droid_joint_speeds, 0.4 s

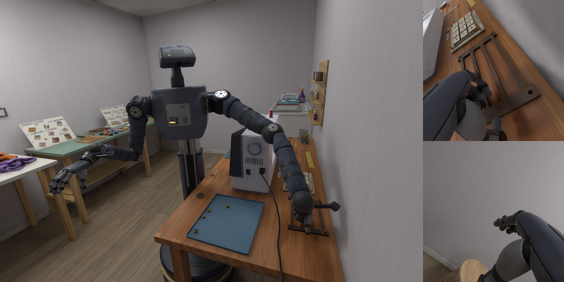R joints -20 18 28 132 24 -50 4, 449 -410 233, 52 -11 -85, 83 -17 53, 96, tips 15 -12 123, 21 106 124, 4 106 125, -13 107 122, -28 104 102. L joints 60 45 -100 40 -98 88 -15, 444 556 14, 3 10 -99, 95 -30 0, 24, tips 16 -20 106, 17 -74 107, 6 -44 74, -10 -40 66, -21 -39 60. Torso joints 750. Base. Camera 1161 228 644, -95 -6 -30, -4 100 -7

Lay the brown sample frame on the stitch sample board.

[0.00, 0.00, 0.00, 0.00, 0.00, 0.00, 0.00, 0.00, 0.000, 0.000, 0.000, 0.000, 0.000, 0.000, 0.000, 0.000, 0.000, 0.000, 0.000, 0.000, 0.000, 0.000, 0.000, -0.09, -0.14, 0.01, -0.26, 0.02, -0.07, -0.10, 0.75, 0.000, 0.000, 0.000, 0.000, 0.000, 0.000, 0.000, 0.000, 0.000, 0.000, 0.000, 0.000, 0.000, 0.000, 0.000, 0.000, 0.000, 0.000, 0.000]
